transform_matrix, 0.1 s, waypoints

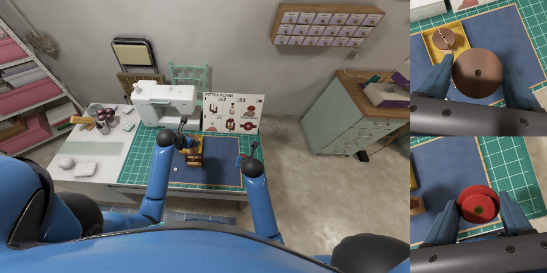R 457 -140 269, 54 -4 -84, -6 -100 0, 57. L 517 133 313, 54 -27 -80, -44 -90 0, 69. Base. Camera 101 9 977, 56 7 -83, 13 -99 0
right matrix: 0.837 -0.060 0.543 0.457 -0.049 -0.998 -0.035 -0.140 0.545 0.003 -0.839 0.269; gripper: 0.057
left matrix: 0.719 -0.442 0.536 0.517 -0.351 -0.897 -0.268 0.133 0.599 0.005 -0.801 0.313; gripper: 0.069
base: 0.000 0.000 0.000

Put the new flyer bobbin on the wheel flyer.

right matrix: 0.840 -0.058 0.539 0.457 -0.049 -0.998 -0.030 -0.139 0.540 -0.001 -0.842 0.269; gripper: 0.047
left matrix: 0.715 -0.451 0.535 0.515 -0.358 -0.893 -0.274 0.134 0.601 0.005 -0.799 0.297; gripper: 0.059
